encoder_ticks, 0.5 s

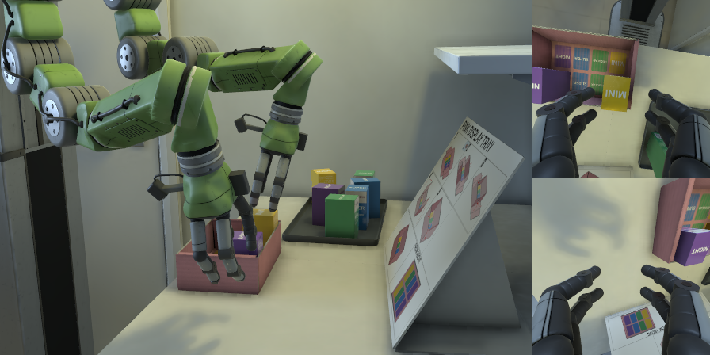R joints 34 -2 53 55 148 135 10, 490 -384 107, 15 27 -95, -2 96 27, 56, tips 19 -36 146, 18 36 147, -18 37 147, -18 -36 146. L joints -31 13 64 18 58 -135 0, 464 -71 122, -25 -1 -97, -13 99 2, 75, tips 18 46 146, 18 -45 147, -18 -45 147, -18 45 147. Torso joints 762. Base. Camera 745 -1184 405, -24 95 -21, 97 24 -2
2440,2020,2648,2675,3736,3587,2163,56,19,-36,146,18,36,147,-18,37,147,-18,-36,146,1698,2195,2771,2251,2712,515,2048,75,18,46,146,18,-45,147,-18,-45,147,-18,45,147,762,0,0,2048

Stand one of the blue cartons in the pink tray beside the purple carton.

2440,2020,2650,2675,3735,3589,2162,56,19,-36,147,18,36,147,-18,37,147,-18,-36,147,1839,2177,2827,2243,2659,520,2246,76,18,46,146,18,-46,147,-18,-46,147,-18,46,147,761,0,0,2048
